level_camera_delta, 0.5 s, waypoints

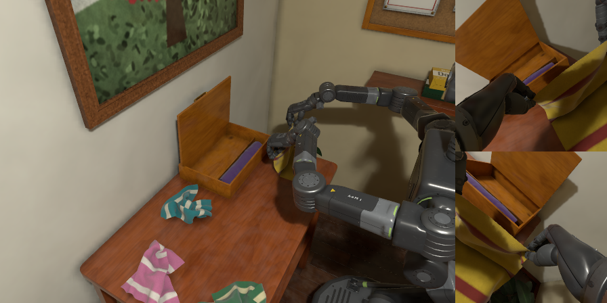R 302 868 1288, -13 99 -5, -95 -11 29, 0, tips 15 42 125, 20 53 126, 4 47 126, -12 47 122, -28 49 109. L 206 870 1088, -4 99 13, 82 11 -57, 0, tips 13 -47 123, 24 -50 126, 4 -49 125, -12 -47 122, -28 -49 109. Camera 982, 0 62 78, 100 0 0

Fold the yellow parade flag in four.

R500500500t502523490i499485494m500493497l500500500 L500500501t504482491i496514495m501506497l500500500
